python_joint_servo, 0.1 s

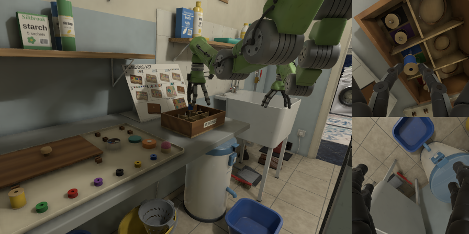R joints 61 10 20 83 118 150 10, 292 -584 61, 0 0 -100, 68 73 0, 126, tips 18 -74 147, 18 74 147, -18 74 147, -18 -74 147. L joints -32 24 33 50 127 138 132, 533 -85 111, 0 1 -100, -89 46 0, 126, tips 18 103 128, 18 -105 127, -18 -18 155, -18 21 155. Torso joints 812. Base. Camera -33 688 331, 63 -71 -31, -74 -67 5
right.servo_j([1.072, 0.171, 0.356, 1.455, 2.061, 2.623, 0.171])
right.gripper.move(0.126)
right.move_thumb(0.018, -0.074, 0.147)
right.move_index(0.018, 0.074, 0.147)
right.move_middle(-0.018, 0.074, 0.147)
right.move_ring(-0.018, -0.074, 0.147)
left.servo_j([-0.560, 0.424, 0.582, 0.874, 2.217, 2.408, 2.307])
left.gripper.move(0.126)
left.move_thumb(0.018, 0.103, 0.128)
left.move_index(0.018, -0.105, 0.127)
left.move_middle(-0.018, -0.018, 0.155)
left.move_ring(-0.018, 0.021, 0.155)
torso.move(0.812)
base.move(0.000, 0.000, 0.000)

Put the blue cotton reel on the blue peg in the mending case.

left.servo_j([-0.559, 0.430, 0.576, 0.868, 2.219, 2.407, 2.307])
left.move_index(0.018, -0.106, 0.126)
left.move_middle(-0.018, -0.017, 0.154)
left.move_ring(-0.018, 0.019, 0.155)
